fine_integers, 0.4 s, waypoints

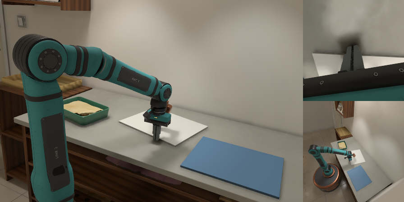R 504 -172 20, 0 0 -100, 0 100 0, 3. Camera -574 -574 600, 87 35 -33, 40 -92 7
50387,-17217,1959,-47,31389,0,301

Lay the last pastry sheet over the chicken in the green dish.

49134,-17145,9848,-47,31379,-7,5464
